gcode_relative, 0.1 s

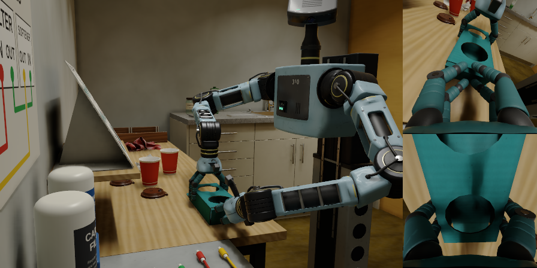R 387 -63 36, 1 0 -100, 100 -2 1, 99, tips 18 -56 131, 19 59 131, -19 59 131, -19 -57 131. L 393 133 54, -2 -92 -38, -94 -12 33, 5, tips 18 10 131, 19 -11 131, -19 -10 131, -19 9 131. Base. Camera 751 1012 415, -30 -94 -15, -95 30 1

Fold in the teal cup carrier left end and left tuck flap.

T1 G91 G1 X0.0 Y0.0 Z0.0 A0.0 B0.0 C0.0 S83.8
T2 G91 G1 X-0.1 Y2.7 Z3.4 A1.5 B-0.9 C-0.6 S6.1
